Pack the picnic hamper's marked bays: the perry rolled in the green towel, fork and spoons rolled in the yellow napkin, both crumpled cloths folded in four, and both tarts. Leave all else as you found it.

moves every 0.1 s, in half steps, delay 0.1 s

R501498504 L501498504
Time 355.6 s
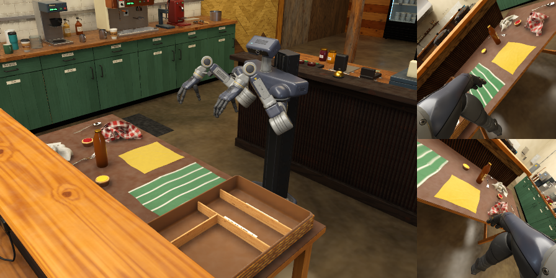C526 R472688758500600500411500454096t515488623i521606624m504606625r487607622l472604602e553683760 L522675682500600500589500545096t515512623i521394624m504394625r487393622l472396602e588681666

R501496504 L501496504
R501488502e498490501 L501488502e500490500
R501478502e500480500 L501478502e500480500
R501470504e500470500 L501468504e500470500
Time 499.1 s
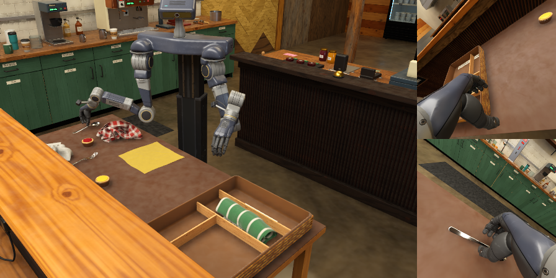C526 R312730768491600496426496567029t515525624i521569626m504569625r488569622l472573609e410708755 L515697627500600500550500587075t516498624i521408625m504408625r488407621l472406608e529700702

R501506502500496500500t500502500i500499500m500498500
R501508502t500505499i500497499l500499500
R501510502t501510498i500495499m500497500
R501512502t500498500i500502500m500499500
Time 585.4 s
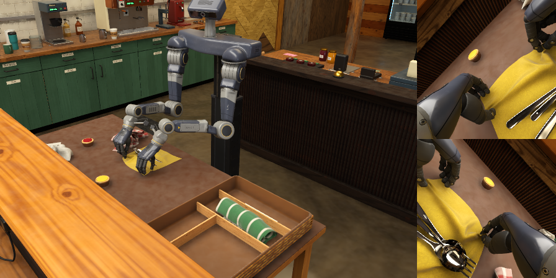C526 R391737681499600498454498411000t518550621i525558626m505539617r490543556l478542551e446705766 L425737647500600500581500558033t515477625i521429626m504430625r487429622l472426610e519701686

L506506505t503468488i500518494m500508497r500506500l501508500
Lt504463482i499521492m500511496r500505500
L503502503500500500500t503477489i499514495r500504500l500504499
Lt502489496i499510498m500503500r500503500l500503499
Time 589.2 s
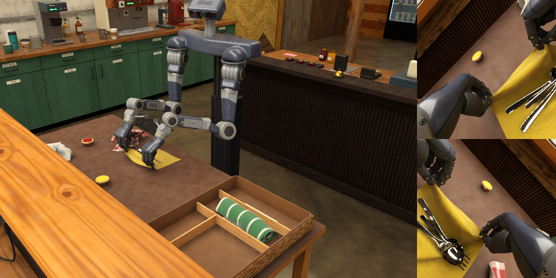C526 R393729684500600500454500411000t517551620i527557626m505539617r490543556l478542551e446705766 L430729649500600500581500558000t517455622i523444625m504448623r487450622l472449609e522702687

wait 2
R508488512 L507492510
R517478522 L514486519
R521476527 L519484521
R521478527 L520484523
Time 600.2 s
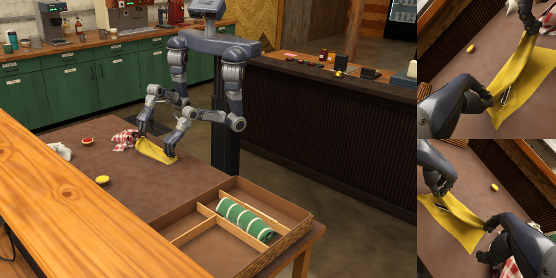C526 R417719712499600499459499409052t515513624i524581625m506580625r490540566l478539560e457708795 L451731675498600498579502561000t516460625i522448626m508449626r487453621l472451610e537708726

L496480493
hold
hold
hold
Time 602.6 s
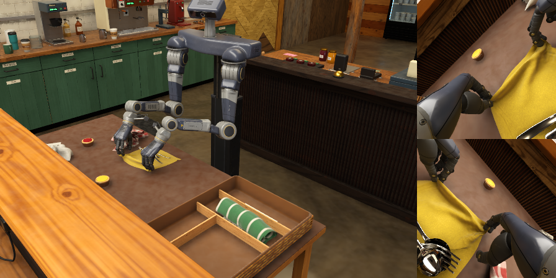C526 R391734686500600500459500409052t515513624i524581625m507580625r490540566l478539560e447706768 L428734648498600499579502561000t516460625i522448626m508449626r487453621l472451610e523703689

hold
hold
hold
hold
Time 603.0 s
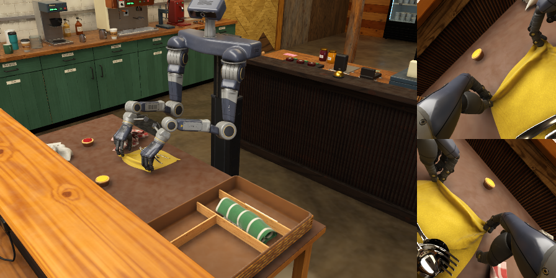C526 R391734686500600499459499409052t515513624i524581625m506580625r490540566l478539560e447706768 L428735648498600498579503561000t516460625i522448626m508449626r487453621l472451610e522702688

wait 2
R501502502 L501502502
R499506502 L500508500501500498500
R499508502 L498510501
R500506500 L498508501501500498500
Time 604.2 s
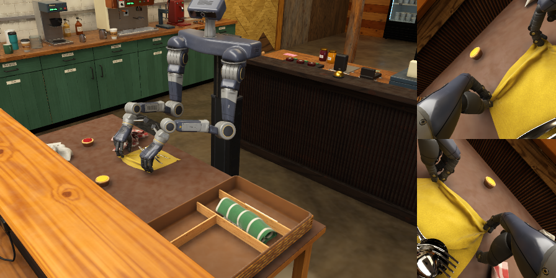C526 R390736686500600499459499409052t515513624i524581625m506580625r490540566l478539560e447706768 L427736647500600499579500561000t516460625i522448626m508449626r487453621l472451610e521702687

Rm498518500
Rm500518498
Rm500518496
Rm500516496
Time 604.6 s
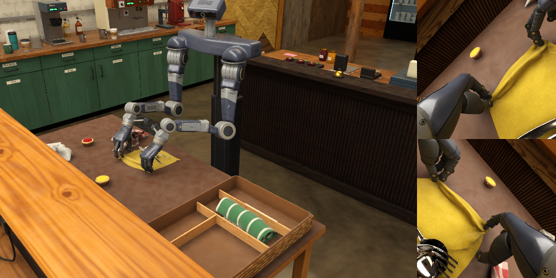C526 R390736686500600499459499409065t515514624i524581625m504607625r490540566l478539560e447706768 L427736647500600499579500561000t516460625i522448626m508449626r487453621l472451610e521702687

Rm500511497
Rm500507499
Rm500506499
Rm500505499
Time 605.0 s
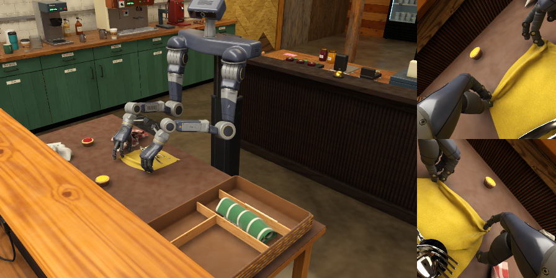C526 R390736686500600499459499409072t515514624i524581625m504621621r490540566l478539560e447706768 L427736647500600499579500561000t516460625i522448626m508449626r487453621l472451610e521702687

Rm500504499
Rm500502500
Lt505456474i496526487l500499500
Lt503471485i498514493m497503496r499491502l498493501
Lt500503498i499490500m497483501r498479502l497480502
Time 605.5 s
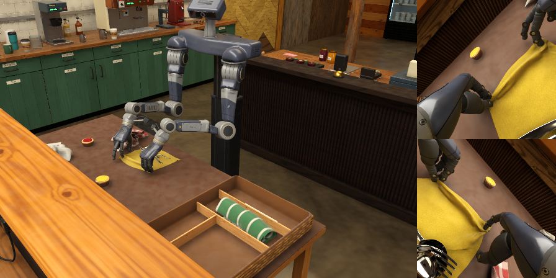C526 R390736686500600499459499409075t515514624i524581625m504627621r490540566l478539560e447706768 L427736647500600499579500561000t516460625i522448626m508449626r487453622l472451610e521702687

Lt499527500i500474500m499472501r498467500l500468500
Lt499534500i498473500m499476500r501477499l500474499
Li497472498m498479499r502490499l502484498
Lt500510499i496480497m498484498r502494499l502494499
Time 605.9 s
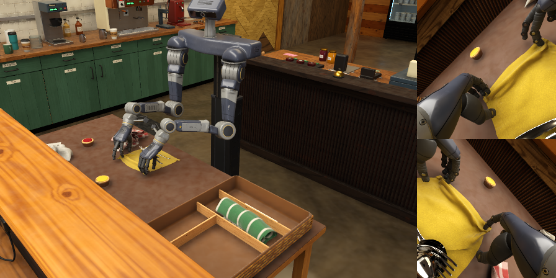C526 R390736686500600499459499409075t515514624i524581625m504627621r490540566l478539560e447706768 L428737647500600499579500561046t515485625i522424626m505423626r486421622l470419610e521702687

Li497486497m499493499l502497499
Li501500500
Li502507502
Lt500496500i502505502m501499501r500501500l500502500
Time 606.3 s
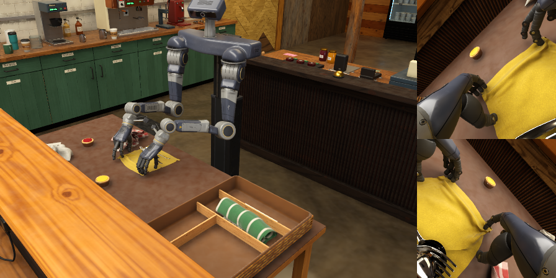C526 R390736686500600499459499409075t515514624i524581625m504627621r490540566l478539560e447706768 L428737647500600500579500561063t515490624i520410624m503413624r488417622l473415609e521702687

Lt501490500i501505501m501501501
Lt501485499i500507500m501503500
Lt501484498i500509500m500505500r500502500l500501500
Lt500491499m500505500r500504500l500503500
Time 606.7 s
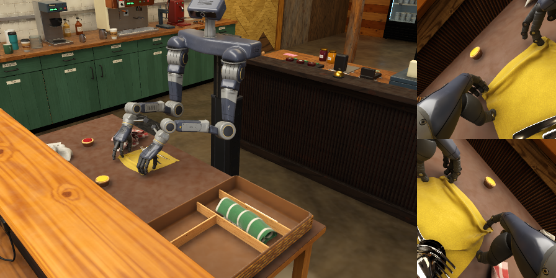C526 R390736686500600499459499409075t515514624i524581625m504627621r490540566l478539560e447706768 L428737647500600499579500561043t516476623i521420625m504416625r488418622l473417609e522702687

Lt500497500i500504500m500505500r500506500l500505500
Lt499501501i500503500m500504500r500506500l500506500
Lt499502501m500503500r500505500l500505500
Lm500502500
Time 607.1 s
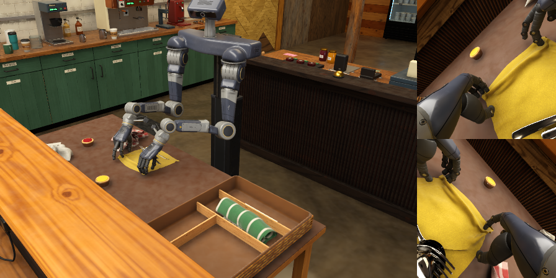C526 R390736686500600499459499409075t515514624i524581625m504627621r490540566l478539560e447706768 L428737647500600499579500561037t515474624i521423625m504421625r488425622l473423609e522702688

Lt500501500m500502500r500503500l500503500
Lt500501500
hold
Lt500501500
Lt500501500
hold
R501498502 L502498501t500501500
R501488502 L502488501t500505501i500498501m500497501r500496500l500497501
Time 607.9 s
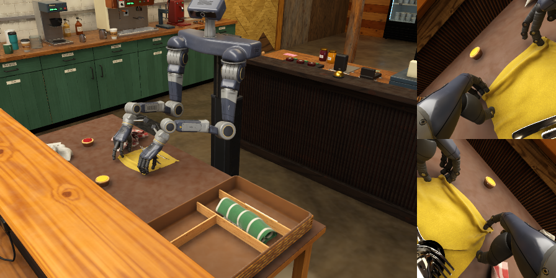C526 R390736686500600499459499409075t515514624i524581625m504627621r490540566l478539560e447706768 L428737647500600499579500561037t515476624i521424625m504423625r488428622l473426609e522702688

R502474501 L501476502t500513501i500492501m500492501r500489500l500490501e497494484
R503460503 L501464504t500517500i500488500m500490500r500486500l500485500
R507456508500498500500 L507458508t500514499m500492499r500487500l501490499
R512466517500488500500 L513466528500504500500r500493500
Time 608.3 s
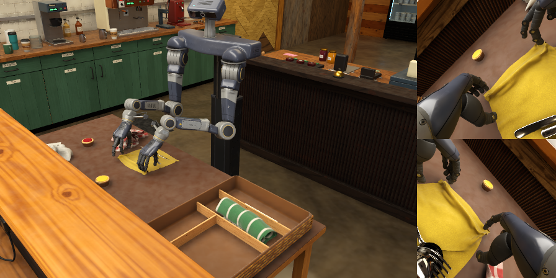C526 R391728687499600499459499409075t515514624i524581625m504627621r490540566l478539560e446705767 L428730648500600500579500561064t515492624i521413626m504413625r488414622l472412609e521701685

R518480524500476500500 L516478547500508500500t500503500m500498500l500497499
R519488528502472499500 L519486557500510500500
R519490528502472499500 L521488554500508500500
R519490528500470500500 L517494549502506499500
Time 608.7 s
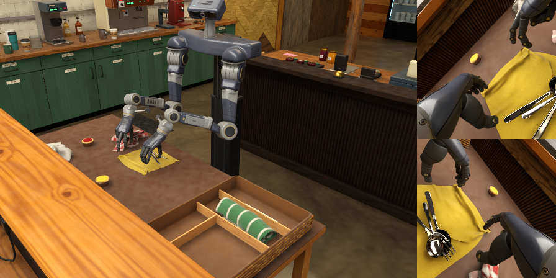C526 R394725691499600500475499403075t515514624i524581625m504627621r490540566l478539560e446706768 L432726658500600499582501557069t515495624i521412626m504411625r488411622l473409608e524703690

R518490526500470500500 L512500547502504499500
R518490526501472498500 L511502545500504500500
R517488528501472498500 L511504543500504500500
R519488528500472500500 L511504543500504500500
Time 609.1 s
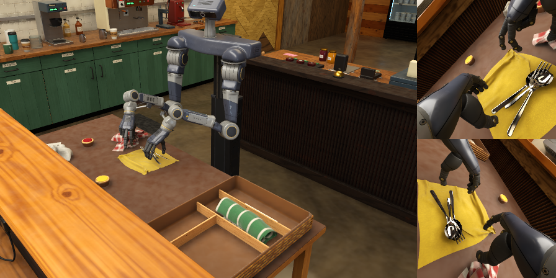C526 R398723697500600500498500400075t515514624i524581625m504627621r490540566l478539560e446706770 L434726668500600500584500554068t515495624i521412626m504411625r488411622l473409608e527706696

R519490528500472500500 L510502541
R522494525501472502500 L506502527
R523500520499470504500 L503504511
R525502520497470505500 L501504504
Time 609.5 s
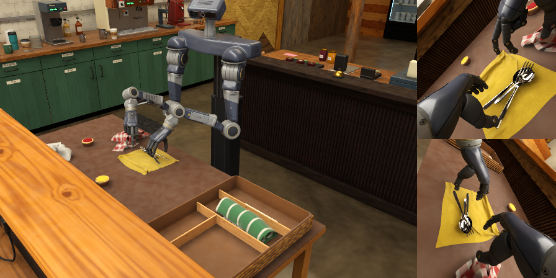C526 R402721703499600499520500402075t515514624i524581625m504627621r490540566l478539560e445706771 L436727675500600500585500553068t515495624i521412626m504411625r488411622l473409608e529707702

R525500520497470505500 L501504504
R525502520497470505500 L502504506
R523502520497472505500 L502504506
R523500520497472505500 L502504506
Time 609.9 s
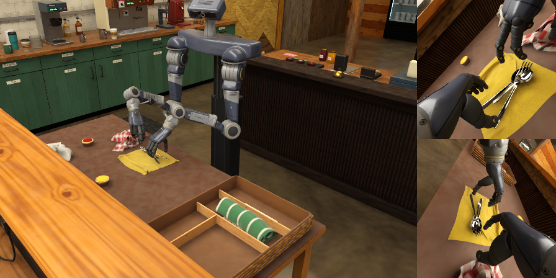C526 R408722707495600496542499409075t515514624i524581625m504627621r490540566l478539560e446707774 L436728675500600500585500553068t515495624i521412626m504411625r488411622l473409608e529707703

R525500520497470505500 L500504506
R525502520497470505500 L500504506
R525502522497470505500 L502504506
R525500522497470505500
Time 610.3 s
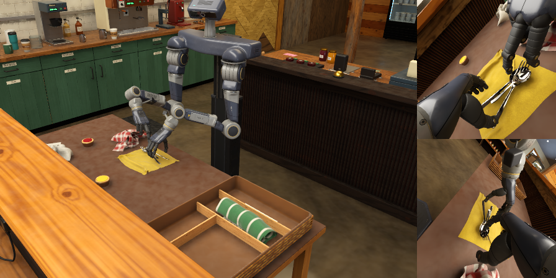C526 R413722711492599493562499422075t515514624i524581625m504627621r490540566l478539560e447707776 L436729676500600500585500553068t515495624i521412626m504411625r488411622l473409608e530707703

R522500518497472505500 L501502504
R514502511499484502500
R506500505
hold
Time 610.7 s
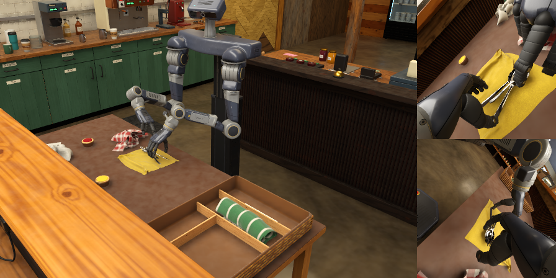C526 R416722714491599490574500432075t515514624i524581625m504627621r490540566l478539560e448708778 L436730677500600500585500553068t515495624i521412626m504411625r488411622l473409608e530708704

R501498502500500500500
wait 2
Rt500497501i500503501m500499501r500500501
Rt500489501i499511501m500494502r500498512l501499504
R502500499t500481500i498520500m500487504r498512540l501501526
Rt500479498i498519498m500483503r496542553l497525546
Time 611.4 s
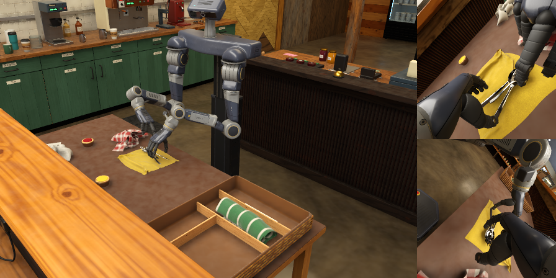C526 R416722714491599490574500432084t515506625i523589627m504623622r491538575l479538563e448708778 L436730677500600500585500553068t515495624i521412626m504411625r488411622l473409608e530708704

Ri498512497m500487502r496567538l492559537
Rm500493501r499549514l493560514
Rt500497499r501526499l497535497
Rr501509498l500512495
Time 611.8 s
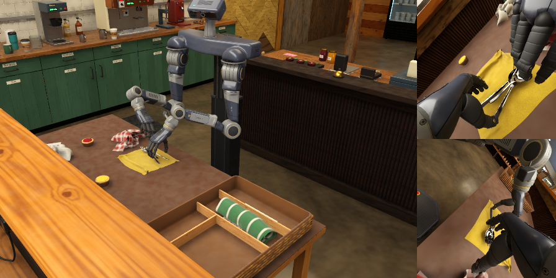C526 R416722714491599490574500432096t515489623i521601626m504607625r487600623l472596606e448708778 L436730677500600500585500553068t515495624i521412626m504411625r488411622l473409608e530708704

Rl500506497
hold
hold
hold
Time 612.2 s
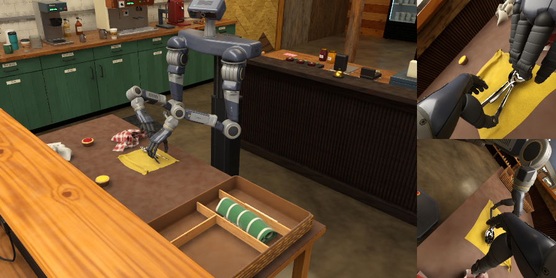C526 R416722714491599490574500432096t515488623i521601626m504607625r487607621l472604603e448708778 L436730677500600500585500553068t515495624i521412626m504411625r488411622l473409608e530708704

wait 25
R502500501t500504502i500501500m500498500r500498500l500498501 L505512503500496500500
R504500501t500516502i500493500m500490500r500489500l500492504 L507526504500494500500
R504500501t500516501i500491500m500488500r500488500l500490505 L506524505500494500500
R504500501t500511500i500490499m500488500r500488500l500489504 L502514501500494500500
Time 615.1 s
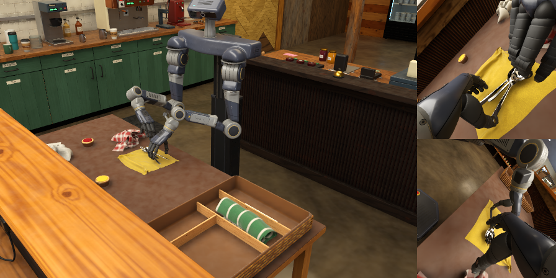C526 R416723714491599490574500432087t515496624i521596626m504600625r487599622l472597606e448708778 L436734677500600500583500555068t515495624i521412626m504411625r488411622l473409608e531708707

R504500501i500491499m500488500r500488500l500490502 L501512502500496500500
R504500499i500490500m500488500r500489500l500496501 L501510502500496500500
Rt500502498i500495500m500495500r500495500l500497500 L501506502
R502500501t500504500i500499500r500497500
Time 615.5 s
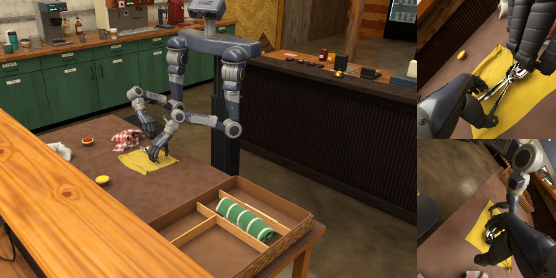C526 R417723714491599490574500432066t515504625i521585625m504586625r487586621l472586609e449708778 L436736677500600500582500558068t515495624i521412626m504411625r488411622l473409608e531708707

Rt501511500i500494499m500497499
Rt500503500i500498500m500497500 L502498501
Rt500502500i500498500m500499500r500499500
Ri501502501m500499501 Lt500495500i500503500m500504500r500504500l500506501
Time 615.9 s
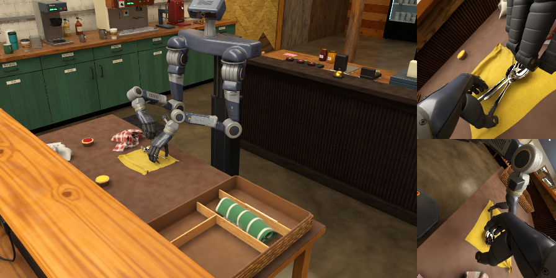C526 R417723714491599490574500432055t515511625i520580625m504582625r488583621l472585609e449708778 L436736678500600500581500558068t515495624i521412626m504411625r488411622l473409608e531708708

Rt500501500 L500498500500498500500t500487500i500511500m500512500r500511500l500514501
Ri500501500m500499500 L499498498500496500500i500511500m500512500r500512500l500513500
L499500498500494500500t500489500i500511500m500512500r500512500l500510500
L500500500t500501500i500501500m499500500r500506500l500503500
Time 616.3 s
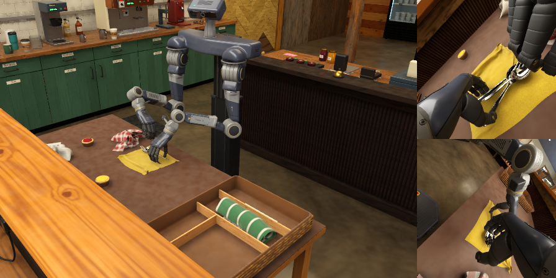C526 R417723714491599490574500432055t515511625i521582626m504582626r488583622l472585609e449708778 L436736677500600500581500559049t515485624i521421626m504421625r488421622l473422609e531708707

L500500500498496501500t501496500i500503500m500501500r500505500l500503500
L500500500498496501500t501493499i500505499m500502499l500502500
L498500501500496500500t501490498i500506499m500504499l500502500
L498498501500494500500t500491498i500506499m500504499
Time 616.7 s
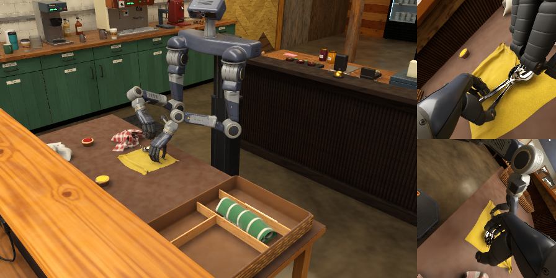C526 R417723714491599490574500432055t515512625i521582625m504582625r488583622l472585609e449708778 L436736677500600500578500562039t515479624i521426625m504425625r488428622l473426609e531708707

L500498500t500492499i500505500m500504500
L499498498500496500500i500504499m500504500
L499500498500494500500t500495499i500504499m500504500
Lt499507502i500497501m500500501
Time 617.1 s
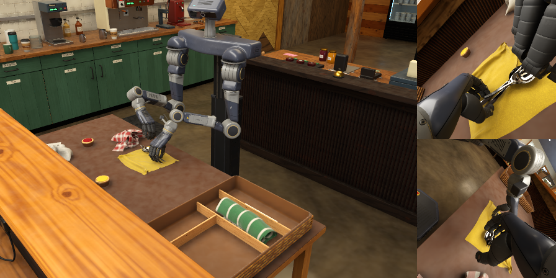C526 R417723714491599490574500432055t515512625i521582625m504582625r488583622l472585609e449708778 L435736676500600500576500565022t516469623i521433624m504431624r488429622l473427609e530708705

L500498500500498500500
hold
hold
hold
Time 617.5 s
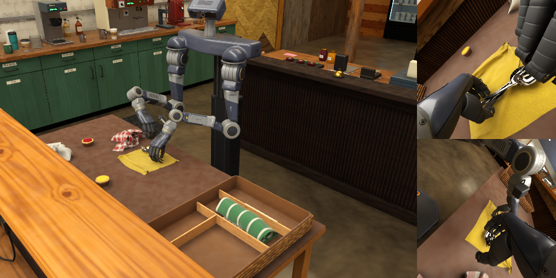C526 R417723714491599490574500432055t515512625i521582625m504582625r488583622l472585609e449708778 L435736676500600500575500567030t515475624i521430626m504430625r488429622l473427609e529708705

Lt500508500i500493500m500492500r500493500l500493500
Lt500512500i500488500m500488500r500489500l500489500
Ll500490500
hold
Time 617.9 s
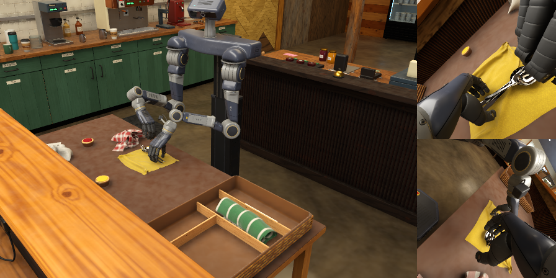C526 R417723714491599490574500432055t515512625i521582625m504582625r488583622l472585609e449708778 L435736676500600500575500567051t514486625i521420626m504420625r488419622l472417610e529708705

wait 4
L502498501
hold
L501492502
L501482502
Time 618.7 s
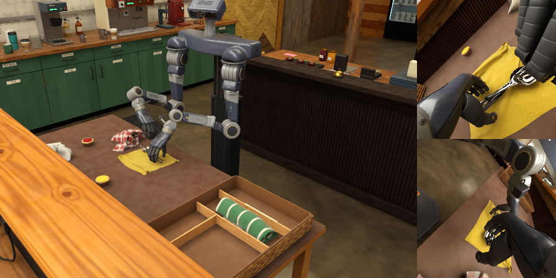C526 R417723714491599490574500432055t515512625i521582625m504582625r488583622l472585609e449708778 L435736676500600500575500567054t514488625i521418626m504418625r488418622l472416609e529708705

L502470501500506500500
L506458498500518500500
L509462495498528501500
L514480498498532501500
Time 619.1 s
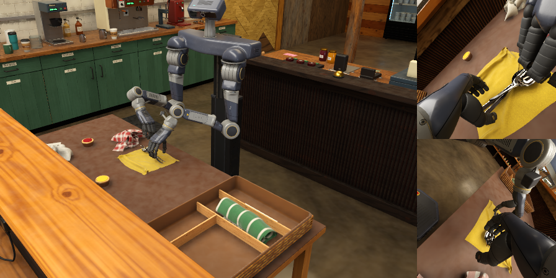C526 R417723714491599490574500432055t515512625i521582625m504582625r488583622l472585609e449708778 L435729676500600500581500559054t514488625i521418626m504418625r488418622l472416609e529707703

L519492501498534499500
L519494501496536499500
R502500501 L519496501496536499500
R506502498 L519496501498536499500
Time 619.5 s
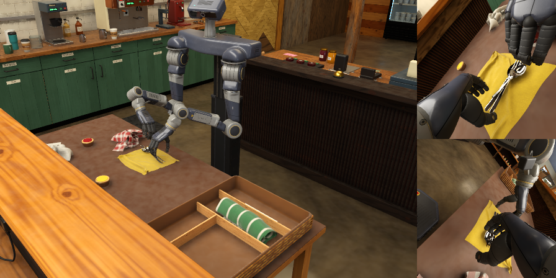C526 R417723714491599490574500432055t515512625i521582625m504582625r488583622l472585609e449708778 L439727676500600497593501536054t514488625i521418626m504418625r488418622l472416609e531708705

R507504496 L521496500498536499500
R509504495 L521496500496536499500e509498495
R509504495 L519496501496536499500
R507504496 L519496501498536499500
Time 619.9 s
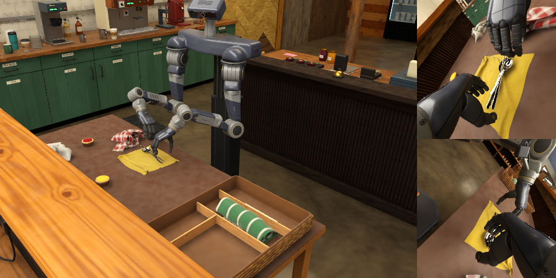C526 R418724713491599490574500433055t515512625i521582625m504582625r488583622l472585609e449708779 L443726675500600494600501508054t514488625i521418626m504418625r488418622l472416609e533708707

R508506498 L520498502498536499500
R508504498 L518500503498536501500
R507504496 L514504506498536501500
R509504495 L514506504498536501500
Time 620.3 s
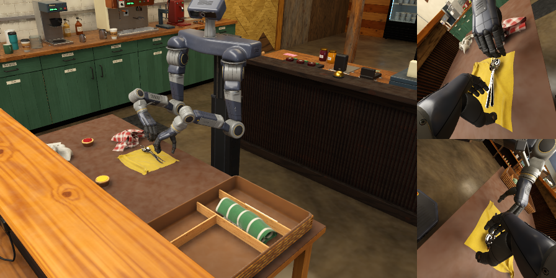C526 R420725712491599490574500432055t515512625i521582625m504582625r488583622l472585609e450708779 L447726676498600493598501480054t514488625i521418626m504418625r488418622l472416609e534708705

R509504495 L514504504499536502500
R507504496 L516504504499534502500
R507504496 L516506506498534501500
R507504496 L514504506500536500500
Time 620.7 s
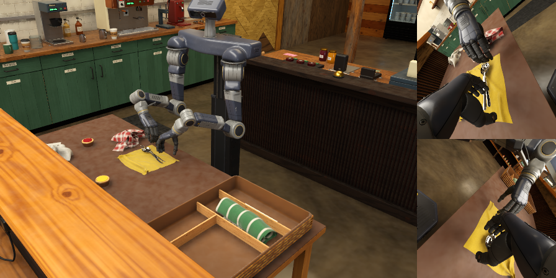C526 R421726710491599490574500432055t515512625i521582625m504582625r488583622l472585609e450708780 L450728677494600492589501454054t514488625i521418626m504418625r488418622l472416609e534707702

R508504498 L514504504500536500500
R508504498 L514504504498536501500
R508502498 L512504505499526502500
L505502503500512500500
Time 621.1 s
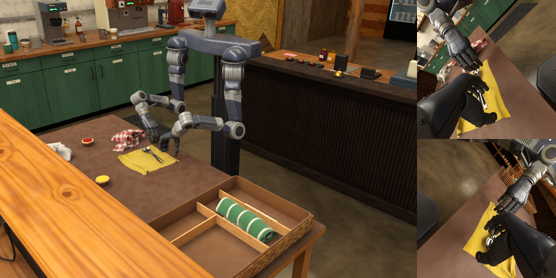C526 R423727709491599490574500433055t515512625i521582625m504582625r488583622l472585609e451708781 L453729677491599493572502431054t514488625i521418626m504418625r488418622l472416609e534706697

hold
L501498502500500500500
hold
R502506501499496498500 L501504504
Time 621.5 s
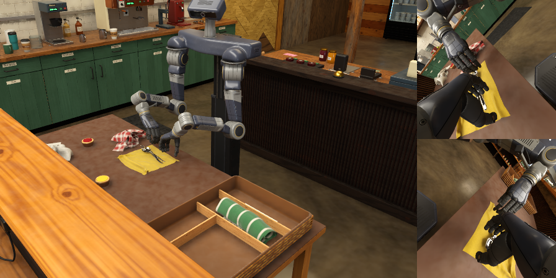C526 R423727709491599490574500432055t515512625i521582625m504582625r488583622l472585609e451708781 L453729677492599494571501430054t514488625i521418626m504418625r488418622l472416609e534706696

R504516499501488498500 L500514508
R506524498503484497500 L500520513501500498500
R508526500503482497500 L500520513
R506524500501486498500 L499520511
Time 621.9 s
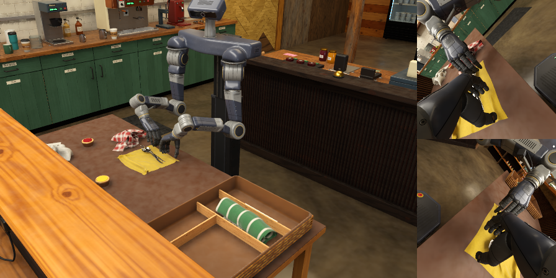C526 R424732709494599491581499441055t515512625i521582625m504582625r488583622l472585609e450708779 L452733679493600494571501430054t514488625i521418626m504418625r488418622l472416609e534706698

R502524501502494499500 L500522506
R502520501 L501518502
R502510501 L502510501
R501504502 L502506501
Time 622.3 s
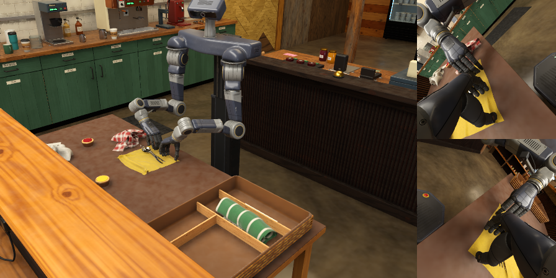C526 R425736709495600492582499443055t515512625i521582625m504582625r488583622l472585609e450708779 L452736680493600494571501430054t514488625i521418626m504418625r488418622l472416609e534707700

R501504502 L501504502
R500504500 L501506502t501501500
hold
hold
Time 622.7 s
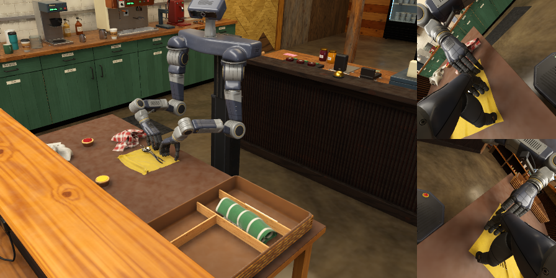C526 R425737709495599491582499443055t515512624i521582625m504582625r488583622l472585609e450708780 L452737680492600494571501430055t514488624i521418625m504418625r488418622l472416609e534707701

hold
R502504499t500508500i500492500m500491500r500492500l500492500 Lt501491500i500508500m500509500r500508500l500507500
R504504499t500512500i500488500m500488500r500488500l500488500 L499506502502500499500t501488500i500512500m500512500r500512500l500511500
R504504499i500488500m500488500r500488500l500489500 L497506505i500512500m500512500r500512500l500510500
R504504499t500511500i500488500m500495500r500490500l500490500 L497506505t501489500i500512500m500506500r500506500l500510500
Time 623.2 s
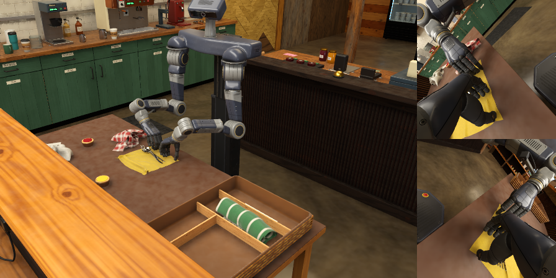C526 R425737708495599491582499443040t515519625i521575626m504572626r488573622l472575609e450708779 L452737680493600495572502430042t514484625i521426626m504428626r488427622l472424610e534707700

R504504499499500498500t500509500i500494500m500495500r500495500l500495500 L496506507t501488500i500506500m500506500r500506500l500504500
R502504501t500504500i500493500r500497500l500496500 Lt501499500i500502500m500501500r500506500l500506500
R502504501t501507498i500494499m500497499r500495500l500495500 L497506505t502482495i500511497m500507498r500508500l500508500
R504504499t503522493i500487497m500494498r500494500l500494500 L495506506t504467488i500519494m500511496r500507500l500509500
